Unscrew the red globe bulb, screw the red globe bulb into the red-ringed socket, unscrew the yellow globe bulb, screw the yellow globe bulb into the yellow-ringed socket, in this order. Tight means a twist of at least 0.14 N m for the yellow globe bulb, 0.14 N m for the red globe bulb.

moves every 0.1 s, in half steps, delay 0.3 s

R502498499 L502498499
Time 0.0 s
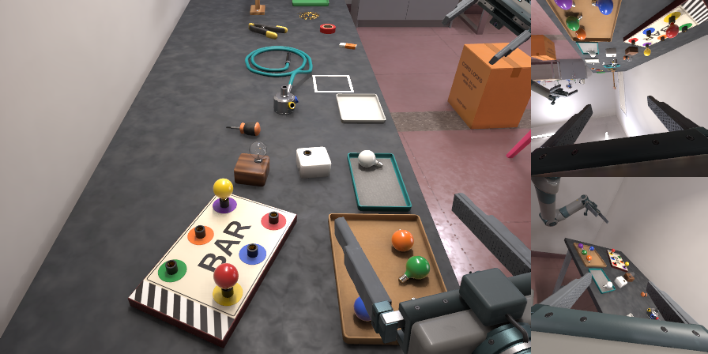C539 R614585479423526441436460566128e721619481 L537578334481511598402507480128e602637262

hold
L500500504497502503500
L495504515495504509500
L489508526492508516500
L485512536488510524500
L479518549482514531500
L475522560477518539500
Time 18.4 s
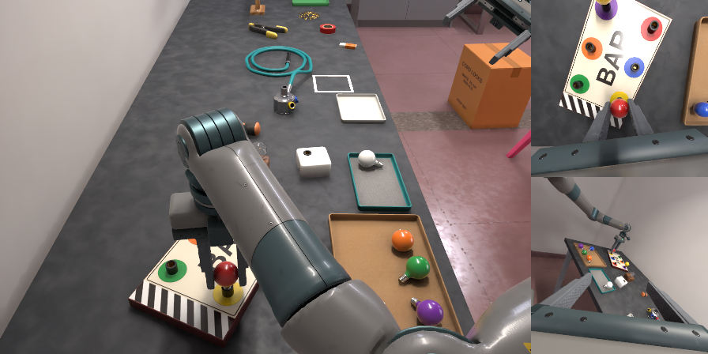C539 R614585479423526441436460566128e721619481 L484634353500600500599500512051e533584286

L502498499500524500500
L502498499500552500500
L502496499500588500500
L502496499500616500500
L504496499500632500500
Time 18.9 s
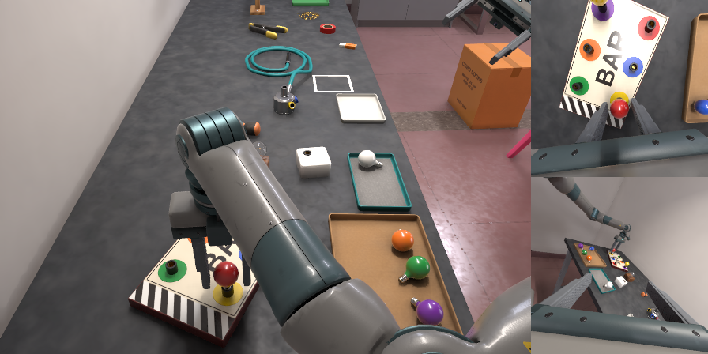C539 R614585479423526441436460566128e721619481 L484635354500600500600500505052e533584286

L504496499500640500500
L504498499500644500500
L503498501500644500500
L503498501500644500500
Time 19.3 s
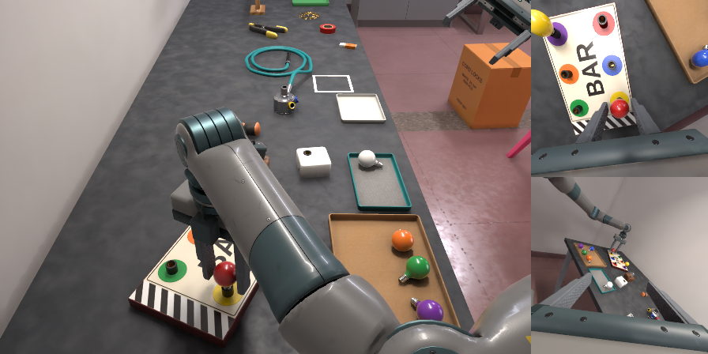C539 R614585479423526441436460566128e721619481 L484634353500600500584500445052e533582285

L502496499500644500500
L502496499502646499500
L504496499502646499500
L504498499502646499500
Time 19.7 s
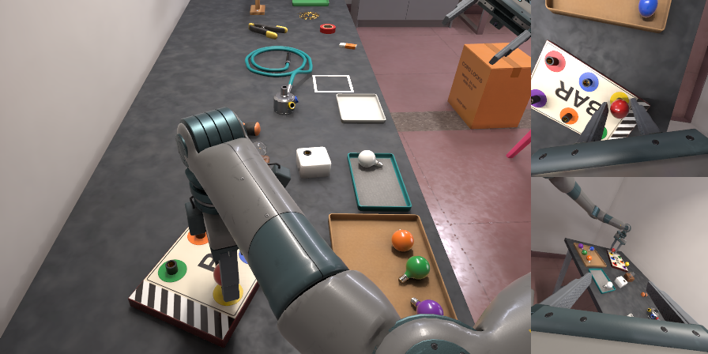C539 R614585479423526441436460566128e721619481 L484635354500600499518499402052e532579285

L504498499500644500500
L502496499500644500500
L502496499500644500500
L502496499500644500500
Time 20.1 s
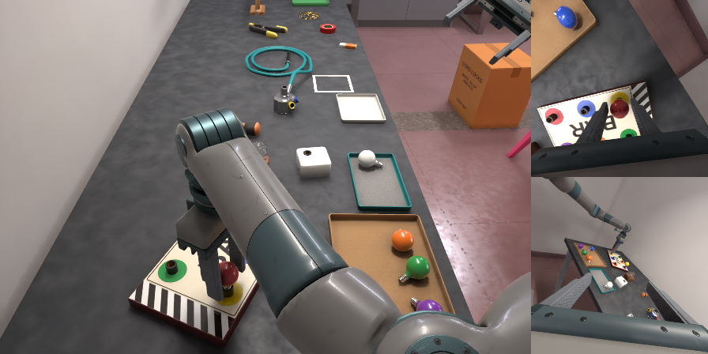C539 R614585479423526441436460566128e721619481 L484635353500600500441500419052e532577284

L502496499500644500500
L503498501500646500500
L503498501500646500500
L504498500500646500500
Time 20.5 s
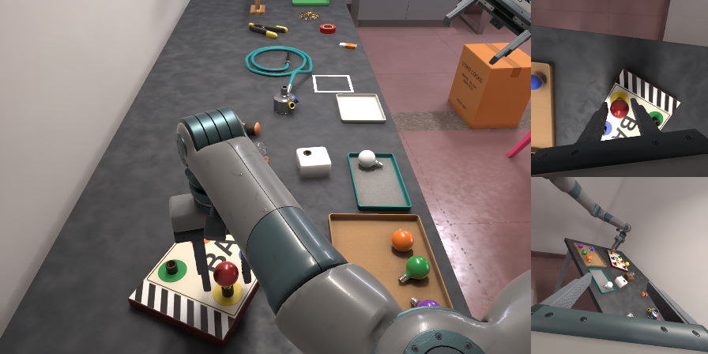C539 R614585479423526441436460566128e721619481 L484634353500600500401500487052e532575284

L504496499500644500500
L502496499500644500500
L502498499500644500500
L502498499500644500500
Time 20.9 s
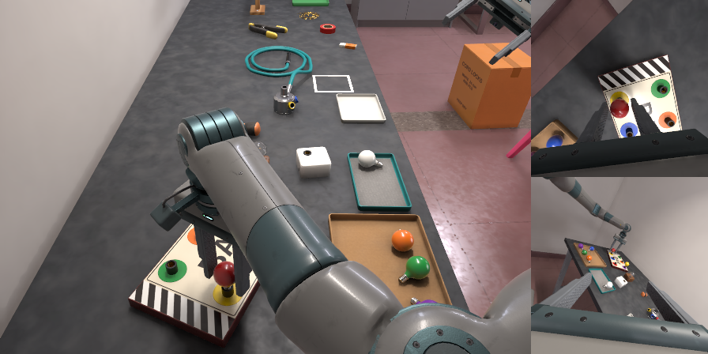C539 R614585479423526441436460566128e721619481 L484635354500600500423500563052e532574283

L504498499500642500500
L504496499500628500500
L502496499500606500500
L503496501500574500500
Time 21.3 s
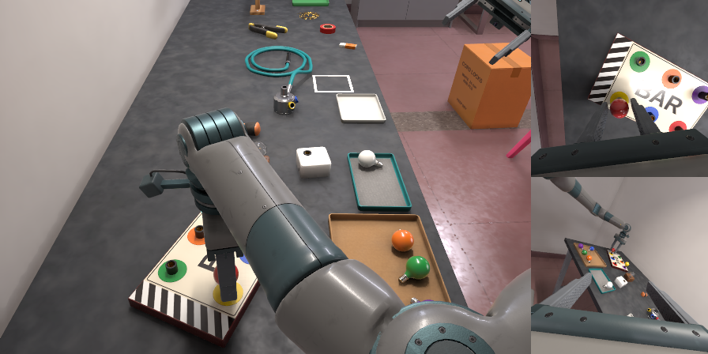C539 R614585479423526441436460566128e721619481 L484635354499600500492500600052e532573283

L503496501500544500500
L503498501500522500500
hold
L504498499
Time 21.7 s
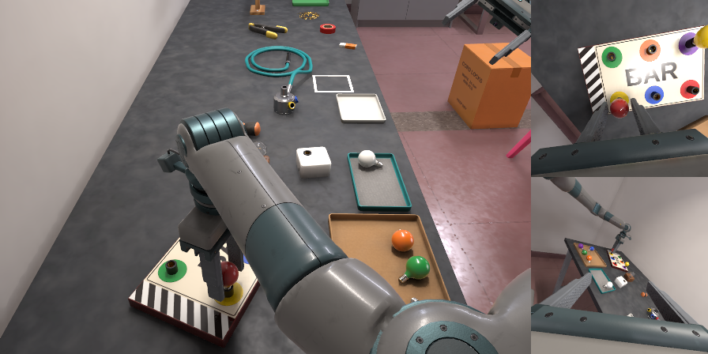C539 R614585479423526441436460566128e721619481 L484634354500600500547500588052e531572282

L504498499500500500479
hold
L502496499
hold
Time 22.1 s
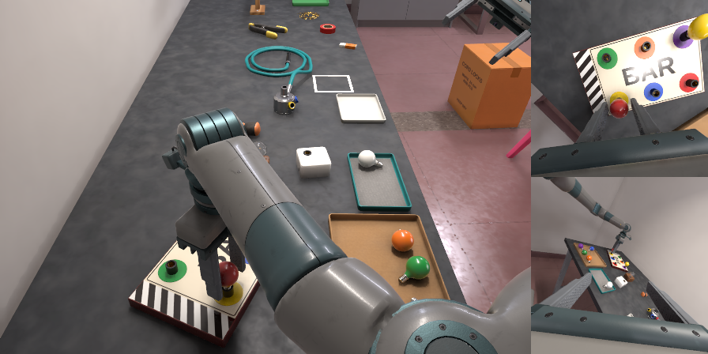C539 R614585479423526441436460566128e721619481 L484635354500600500552500585052e531572283

L502496499498496501500
L502496499500476500500
L502496499500450500504
L502496499500416500500
L502496499498390501500
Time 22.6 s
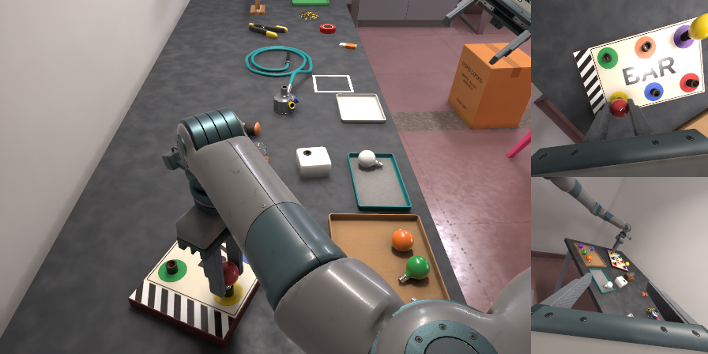C539 R614585479423526441436460566128e721619481 L484635354500600500551500586038e531572283

L502496499500372500500
L502496499500364500500e500514506
L504496499500362500500
L504496499498362501500
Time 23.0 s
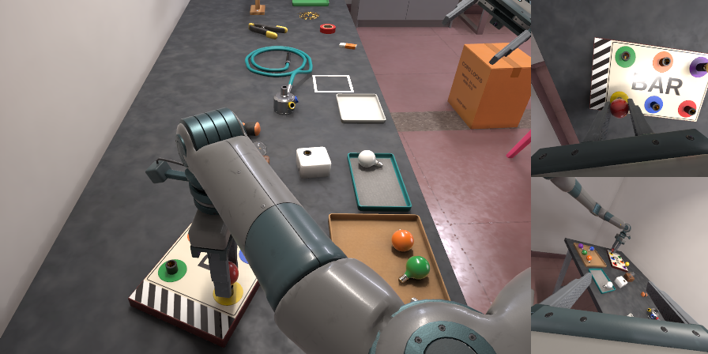C539 R614585479423526441436460566128e721619481 L484634354500600500507500600038e531572283

L504496499498362501500
L504496499500360500500
L504496499500360500500
L504496499500360500500
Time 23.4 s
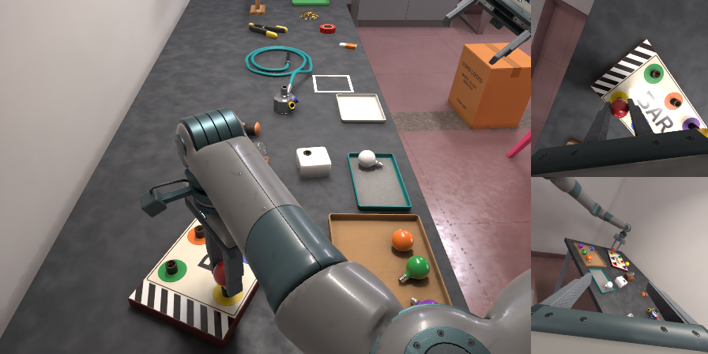C539 R614585479423526441436460566128e721619481 L484634354500600500436500576038e532574283

L504496499500362500500
L504496499500362500500
L502496499500360500500
L502496499500360500500
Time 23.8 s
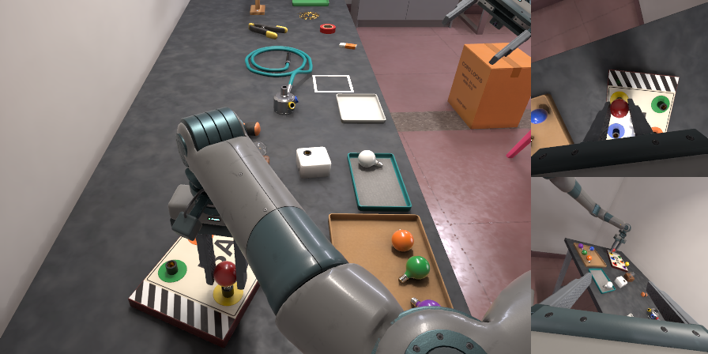C539 R614585479423526441436460566128e721619481 L484634354500600500400500509038e532575283

L502496499500360500500
L503496501500360500500e502520510
L503496501500360500500
L503496501500360500500
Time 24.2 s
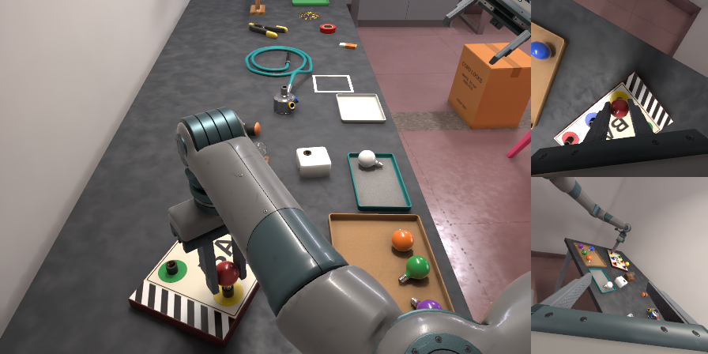C539 R614585479423526441436460566128e721619481 L484634353500600500423500436038e532576284

L504496500500362500500
L504496499501364502500
L504496499501380502500
L502496499500402500500
